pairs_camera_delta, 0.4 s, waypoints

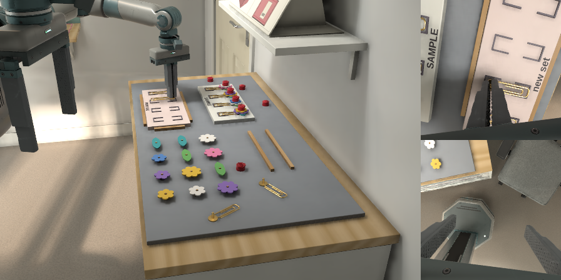R -260 -26 714, 0 89 46, -15 46 -88, 128. L -135 -163 1538, 1 89 46, -84 26 -48, 4. Base. Camera 616, -1 -89 -46

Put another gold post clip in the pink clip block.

R: position x=+0 y=+0 z=+0 rotation rx=+0.1 ry=+0.0 rz=+0.0 | L: position x=+0 y=+6 z=+4 grip=-4 | base forward=+0 left=+0 turn_left=+0.0
